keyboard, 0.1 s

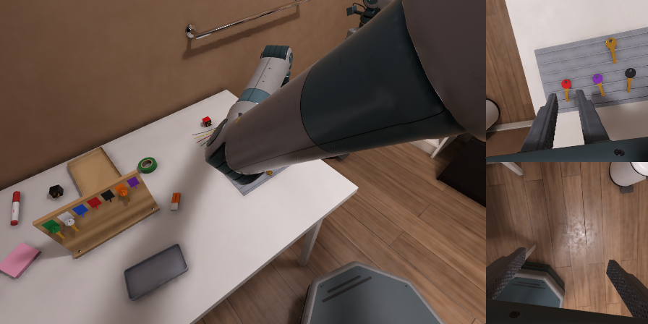R 383 491 844, 0 100 0, 93 0 37, 128. L 83 568 635, 6 100 3, -83 6 -56, 29. Base. Camera 655, -5 74 67, 100 6 0

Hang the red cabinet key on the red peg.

L> d1 f7
